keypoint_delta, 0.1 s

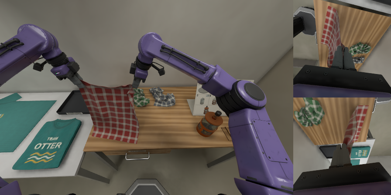R -60 313 401, -34 93 11, 4 13 -99, 2. L -327 303 393, 18 98 9, -4 -8 100, 6. Base. Head 0 45. Camera 1544, 0 71 71, 100 0 0

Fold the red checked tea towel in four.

R502502507500501498499500507 L503502506499500494499499507 B500500500 E501500
